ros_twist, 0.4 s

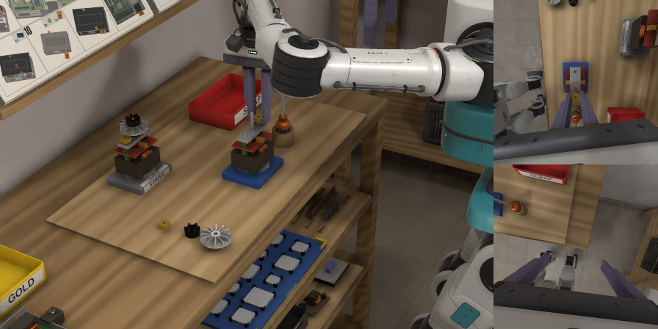R 355 -153 205, 0 0 -100, 0 -100 0, 128. L 484 203 129, 0 0 -100, 100 9 0, 20. Base. Camera -198 1517 955, 40 -74 -54, -89 -46 -3

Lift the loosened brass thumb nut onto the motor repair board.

right_twist: {linear: {x: 0.000, y: 0.000, z: 0.000}, angular: {x: 0.00, y: 0.00, z: 0.00}}
right_gripper: {position: 0.128}
left_twist: {linear: {x: 0.000, y: 0.000, z: 0.005}, angular: {x: 0.00, y: 0.00, z: 0.00}}
left_gripper: {position: 0.010}
cmd_vel: {linear: {x: 0.000, y: 0.000}, angular: {z: 0.000}}
